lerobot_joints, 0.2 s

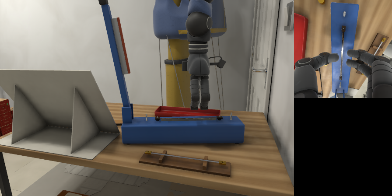R joints 30 98 -65 89 -56 7 143, 402 -919 119, 0 0 -100, 52 -85 0, 20, tips 0 -22 158, 15 20 160, -15 20 160. Torso joints 909. Base. Camera 694 -1597 356, -57 78 -27, 81 58 -4
{"j1.pos": 30.4, "j2.pos": 98.5, "j3.pos": -65.1, "j4.pos": 88.8, "j5.pos": -55.7, "j6.pos": 7.3, "j7.pos": 143.5, "grip.pos": 13, "thumb_x.pos": 0.0, "thumb_y.pos": -22.3, "thumb_z.pos": 158.4, "index_x.pos": 15.2, "index_y.pos": 20.0, "index_z.pos": 160.1, "middle_x.pos": -15.2, "middle_y.pos": 20.4, "middle_z.pos": 159.9, "t1.pos": 909.5, "forward.pos": 0.0, "left.pos": 0.0, "turn_left.pos": 0.0}

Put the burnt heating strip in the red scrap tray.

{"j1.pos": 29.2, "j2.pos": 98.6, "j3.pos": -67.3, "j4.pos": 87.5, "j5.pos": -52.3, "j6.pos": 8.4, "j7.pos": 142.6, "grip.pos": 13, "thumb_x.pos": 0.0, "thumb_y.pos": -22.4, "thumb_z.pos": 158.5, "index_x.pos": 15.2, "index_y.pos": 20.3, "index_z.pos": 160.3, "middle_x.pos": -15.2, "middle_y.pos": 21.0, "middle_z.pos": 160.3, "t1.pos": 909.4, "forward.pos": 0.0, "left.pos": 0.0, "turn_left.pos": 0.0}
